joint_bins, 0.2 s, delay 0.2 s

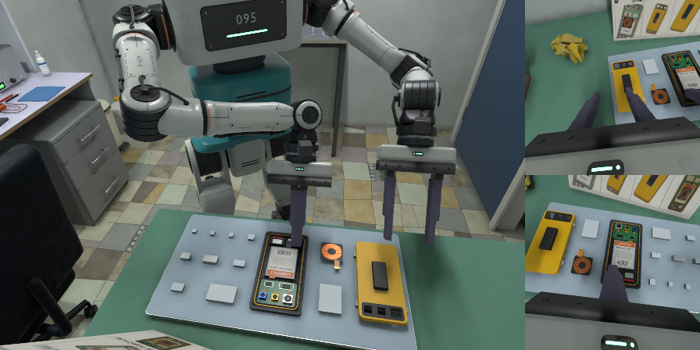R joints 78 7 -99 92 -132 95 119, 511 -37 37, 48 -27 -84, -51 -86 -1, 0. L joints 51 35 -49 93 -129 69 12, 625 140 93, 53 -31 -78, -51 -86 -1, 62. Torso joints 372. Base. Camera 931 -235 585, -74 24 -62, 34 94 -6

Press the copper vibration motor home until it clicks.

135 138 133 143 133 135 128 72 128 128 128 129 128 128 128 123 128 128 128 128
